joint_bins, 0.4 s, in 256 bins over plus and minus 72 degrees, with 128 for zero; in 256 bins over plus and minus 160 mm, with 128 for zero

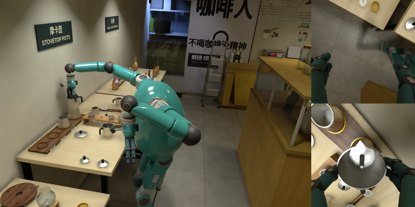R joints 95 69 -80 67 101 -92 81, 550 -387 1032, -1 -1 -100, 47 -89 0, 83, tips 0 -54 145, 12 46 147, -12 46 146. L joints -43 86 79 121 -71 113 -67, 200 488 1110, 0 1 -100, 3 -100 -1, 126, tips 0 75 145, 12 -74 147, -12 -74 147. Torso joints 482. Base. Camera 289 1392 1734, -20 -90 -39, -98 20 5

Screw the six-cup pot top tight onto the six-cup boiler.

131 129 122 129 131 130 209 138 128 128 128 128 128 128 128 128 128 128 128 128 128 128 128 128 255 128 128 128 128 128 128 128 128 128 129 128 128 128
